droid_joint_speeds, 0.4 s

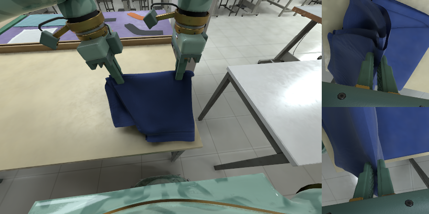R joints 132 30 -100 107 -95 102 -47, 460 -89 193, -4 5 -100, 100 0 -4, 8. L joints 117 34 -83 108 146 -113 24, 463 93 191, -5 -15 -99, 100 0 -5, 8. Torso joints 201. Base. Head -6 57. Camera 199 -7 419, 54 -5 -84, -10 -99 0

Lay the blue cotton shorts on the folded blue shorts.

[-0.16, -0.12, -0.12, -0.38, 0.05, 0.05, -0.32, 0.96, -0.16, -0.12, -0.05, -0.38, 0.04, -0.09, -0.25, 0.96, 0.000, 0.000, 0.000, 0.000, 0.00, 0.00]
